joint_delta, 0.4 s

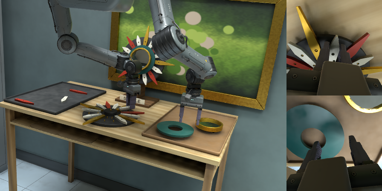R joints -44 25 25 106 -63 -50 41, 136 -440 877, 0 0 -100, 21 -98 0, 65. L joints 8 0 -61 76 -37 -78 68, 237 -92 845, 0 0 -100, -49 -87 0, 23. Torso joints 638. Base. Camera -1137 -743 1358, 88 38 -28, 41 -91 9

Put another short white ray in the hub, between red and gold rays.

L510500484477515522498490 B500500500
